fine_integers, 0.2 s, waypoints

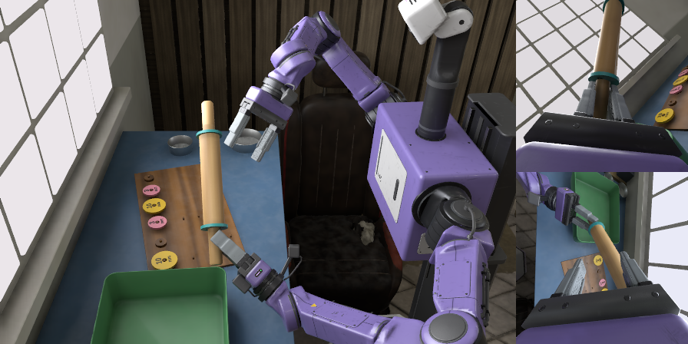R 483 70 1159, 52 41 -75, 77 16 62, 64. L 544 189 1011, 71 -55 44, 0 -63 -77, 26. Base. Camera 525 987 1734, -6 -82 -57, -100 7 0
48334,6975,115876,16357,22408,10140,6387,54397,18882,101050,-9900,11314,-23796,2596,0,0,0

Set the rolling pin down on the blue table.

52470,8677,110876,10030,22421,7572,6386,54377,18812,101126,-9946,11183,-23895,10,0,1,0
